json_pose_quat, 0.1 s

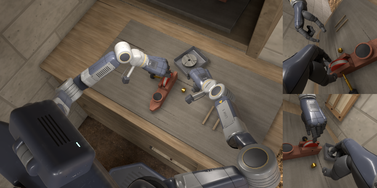R 571 -63 142, 5 30 -95, 62 74 26, 23, tips 15 20 124, 15 74 125, 6 43 75, -10 40 66, -21 39 60. L 562 76 110, 33 -4 -94, -19 98 -10, 23, tips 15 -21 124, 15 -73 125, 7 -44 74, -10 -40 66, -22 -39 59. Base. Camera 96 -312 1165, 28 35 -89, 56 -82 -14
{"right": {"position": [0.571, -0.063, 0.142], "rotation": [0.027, -0.325, -0.933, -0.149], "gripper": 0.023, "thumb": [0.015, 0.020, 0.124], "index": [0.015, 0.074, 0.125], "middle": [0.006, 0.043, 0.075], "ring": [-0.010, 0.040, 0.066], "little": [-0.021, 0.039, 0.060]}, "left": {"position": [0.562, 0.076, 0.110], "rotation": [0.164, -0.102, 0.981, -0.036], "gripper": 0.023, "thumb": [0.015, -0.021, 0.124], "index": [0.015, -0.073, 0.125], "middle": [0.007, -0.044, 0.074], "ring": [-0.010, -0.040, 0.066], "little": [-0.022, -0.039, 0.059]}, "base": [0.000, 0.000, 0.000]}

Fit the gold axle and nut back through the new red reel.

{"right": {"position": [0.570, -0.036, 0.138], "rotation": [-0.022, -0.261, -0.957, -0.122], "gripper": 0.019, "thumb": [0.015, 0.024, 0.124], "index": [0.015, 0.070, 0.125], "ring": [-0.010, 0.040, 0.067]}, "left": {"position": [0.562, 0.097, 0.112], "rotation": [0.092, -0.200, 0.972, -0.085], "thumb": [0.015, -0.020, 0.124], "index": [0.014, -0.073, 0.125], "middle": [0.006, -0.044, 0.073]}}
